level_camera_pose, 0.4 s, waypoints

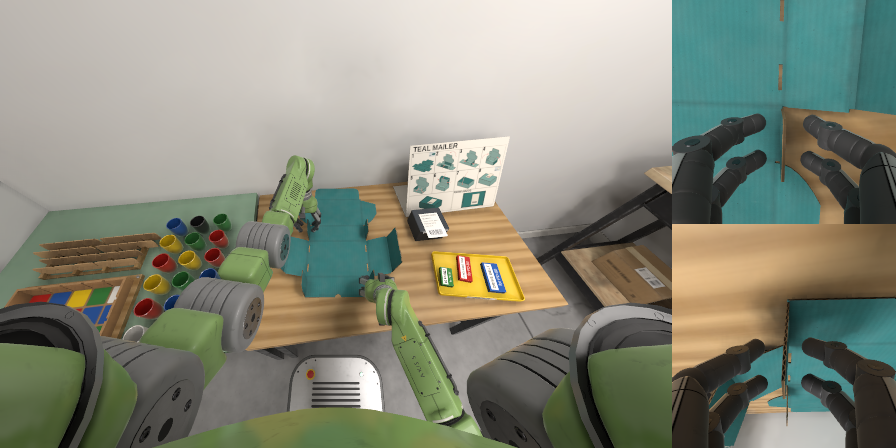R 130 736 278, 0 84 54, -100 0 -1, 31, tips 18 -24 147, 18 24 147, -18 24 147, -18 -24 147. L -114 726 507, 0 98 -18, -100 0 -1, 32, tips 19 24 147, 18 -24 147, -18 -24 147, -18 24 147. Base. Head 0 54. Camera 798, 0 81 58, 100 0 0
R532684319500584554400500499031t500500500i500500500m500500500r500500500 L471681377500598482400500499032t500500500i500500500m500500500r500500500 B500500500 E500500

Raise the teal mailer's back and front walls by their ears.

R532684320500584554400500499018t500507500i500492500m500492500r500507500 L471681377500598482400500499019t500493500i500507500m500507500r500493500
